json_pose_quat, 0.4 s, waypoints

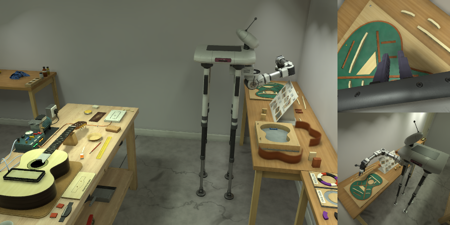R 596 567 179, 26 39 -88, 80 -61 -4, 18. Base. Camera -18 -2748 1256, -16 89 -43, 99 17 -1
{"arm": {"position": [0.596, 0.567, 0.179], "rotation": [0.123, -0.872, -0.427, -0.207], "gripper": 0.018}, "base": [0.000, 0.000, 0.000]}

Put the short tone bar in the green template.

{"arm": {"position": [0.621, 0.551, 0.229], "rotation": [0.149, -0.835, -0.492, -0.196]}, "base": [0.000, -0.001, -0.002]}
